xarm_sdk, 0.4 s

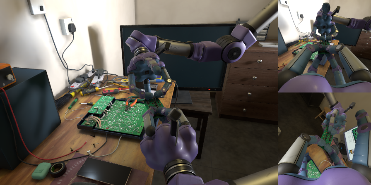R 671 -92 213, -2 89 -46, 100 -1 -6, 1, tips 0 -10 163, 126 0 172, 0 11 163, -125 0 172. L 681 -12 202, -6 -100 4, -69 7 72, 2, tips 0 10 177, 11 1 178, -1 -11 178, -11 0 177. Camera 805 399 506, -15 -87 -48, -98 18 -3
right.set_servo_cartesian([671.3, -92.4, 212.6, -172.1, -62.5, 82.5])
right.set_gripper_position(4)
right.move_thumb(0.0, -9.9, 163.1)
right.move_index(125.6, -0.2, 172.0)
right.move_middle(-0.3, 10.7, 162.8)
right.move_ring(-125.3, 0.1, 172.1)
left.set_servo_cartesian([681.4, -12.5, 202.2, 86.8, -43.5, -1.4])
left.set_gripper_position(7)
left.move_thumb(0.0, 10.4, 177.1)
left.move_index(11.0, 0.8, 177.6)
left.move_middle(-0.8, -10.8, 177.5)
left.move_ring(-10.9, 0.0, 177.3)

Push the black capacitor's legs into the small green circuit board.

right.set_servo_cartesian([671.2, -92.2, 212.2, -172.2, -62.5, 82.5])
right.set_gripper_position(63)
right.move_thumb(0.0, -18.3, 163.6)
right.move_index(133.9, -0.2, 167.8)
right.move_middle(-0.2, 16.9, 163.1)
right.move_ring(-133.1, 0.1, 167.3)
left.set_servo_cartesian([681.4, -12.9, 202.6, 86.4, -43.5, -1.0])
left.set_gripper_position(0)
left.move_thumb(-7.0, -17.6, 155.1)
left.move_index(-19.0, -17.3, 154.5)
left.move_middle(8.2, 30.1, 141.5)
left.move_ring(20.1, 15.0, 154.2)
